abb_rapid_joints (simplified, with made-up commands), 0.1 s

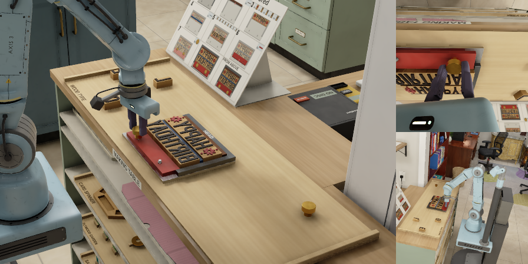R joints 18 2 11 138 -12 45 -32, 353 -35 57, 2 0 -100, -23 97 0, 28. Torso joints 396. Camera -199 -1320 860, 43 75 -51, 88 -48 3
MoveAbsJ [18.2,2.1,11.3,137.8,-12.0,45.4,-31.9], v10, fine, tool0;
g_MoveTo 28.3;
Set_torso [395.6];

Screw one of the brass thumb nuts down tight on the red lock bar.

MoveAbsJ [16.6,2.9,10.4,137.0,-12.9,45.3,-7.5], v80, fine, tool0;
g_MoveTo 0.0;
